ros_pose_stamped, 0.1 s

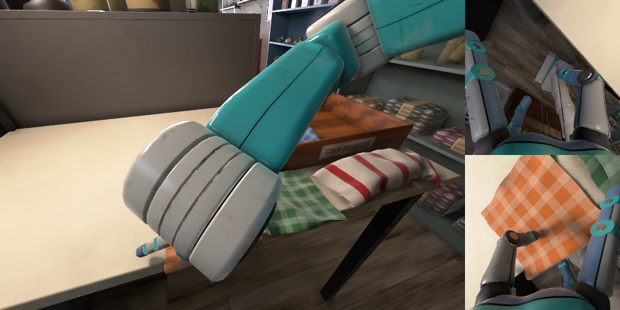R 315 -98 12, 42 -11 -90, -87 23 -43, 39, tips 0 -16 123, 97 0 108, 0 36 123, -95 0 110. L 323 364 160, 1 -1 -100, 95 -32 1, 58, tips 0 35 123, 97 0 108, 0 -36 123, -96 0 108. Base. Head -31 35. Camera 151 -46 289, 69 -43 -58, -52 -85 0
right_pose: {position: {x: 0.3149, y: -0.0976, z: 0.0120}, orientation: {x: -0.593, y: 0.774, z: -0.177, w: 0.135}}
right_gripper: {position: 0.0387}
right_thumb: {thumb_x: 0.0000, thumb_y: -0.0164, thumb_z: 0.1228}
right_index: {index_x: 0.0970, index_y: 0.0000, index_z: 0.1078}
right_middle: {middle_x: 0.0000, middle_y: 0.0358, middle_z: 0.1230}
right_ring: {ring_x: -0.0947, ring_y: 0.0000, ring_z: 0.1100}
left_pose: {position: {x: 0.3233, y: 0.3645, z: 0.1597}, orientation: {x: 0.812, y: 0.583, z: -0.001, w: 0.008}}
left_gripper: {position: 0.0583}
left_thumb: {thumb_x: 0.0000, thumb_y: 0.0355, thumb_z: 0.1227}
left_index: {index_x: 0.0965, index_y: 0.0000, index_z: 0.1083}
left_middle: {middle_x: 0.0000, middle_y: -0.0362, middle_z: 0.1230}
left_ring: {ring_x: -0.0965, ring_y: 0.0000, ring_z: 0.1083}
base: {forward: 0.0000, left: 0.0000, turn_left: 0.000}
head: {pan: -0.549, tilt: 0.618}

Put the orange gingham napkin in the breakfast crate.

right_pose: {position: {x: 0.3119, y: -0.0977, z: 0.0138}, orientation: {x: -0.593, y: 0.774, z: -0.177, w: 0.135}}
right_gripper: {position: 0.0252}
right_thumb: {thumb_x: 0.0000, thumb_y: -0.0134, thumb_z: 0.1228}
right_index: {index_x: 0.0968, index_y: 0.0000, index_z: 0.1085}
right_middle: {middle_x: 0.0000, middle_y: 0.0238, middle_z: 0.1230}
right_ring: {ring_x: -0.0966, ring_y: 0.0000, ring_z: 0.1087}
left_thumb: {thumb_x: 0.0000, thumb_y: 0.0352, thumb_z: 0.1232}
left_index: {index_x: 0.0957, index_y: 0.0000, index_z: 0.1087}
left_middle: {middle_x: 0.0000, middle_y: -0.0359, middle_z: 0.1230}
left_ring: {ring_x: -0.0956, ring_y: 0.0000, ring_z: 0.1088}
base: {forward: 0.0000, left: 0.0000, turn_left: 0.001}
